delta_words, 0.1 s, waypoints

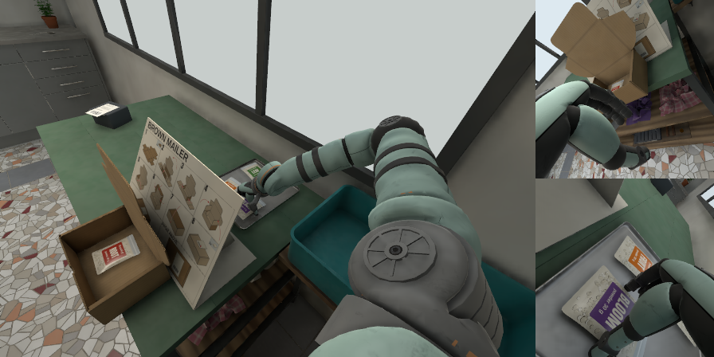R -37 567 509, -1 100 2, -70 -2 72, 53, tips 12 -7 104, 12 80 106, 5 37 59. L -385 407 -39, 3 100 9, -27 9 -96, 40, tips 13 -13 104, 18 -65 105, 3 -66 105. Base. Head -45 38. Camera 1421, 4 66 75, 100 -6 0

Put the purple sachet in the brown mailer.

R down 4 tipaway 0 close 15t500507502i501496501m500500497 L away 1 open 1t500500500i500500500m500500500 B500499500 E501500
